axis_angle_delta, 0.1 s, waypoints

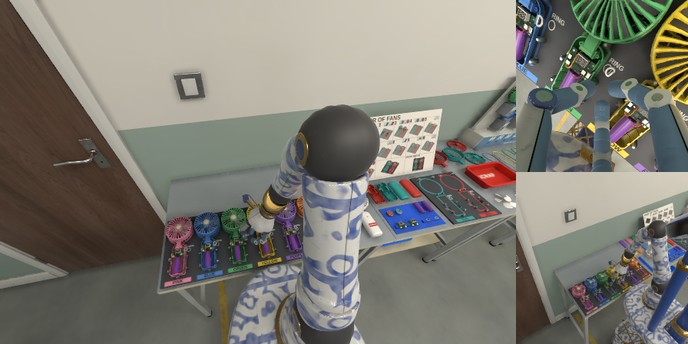R 362 93 55, -1 39 -92, 4 -92 -39, 17, tips 0 -17 147, 14 8 146, -14 8 147. Base. Camera 41 135 731, 67 -14 -73, -20 -98 0

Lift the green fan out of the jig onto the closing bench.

position: 0.0 0.1 3.1; rotation: -1.00 -0.04 0.02 2.1; thumb: 0.0 0.0 0.0; index: 0.0 0.0 0.0; middle: 0.0 0.0 0.0
base: 0.0 0.1 0.0
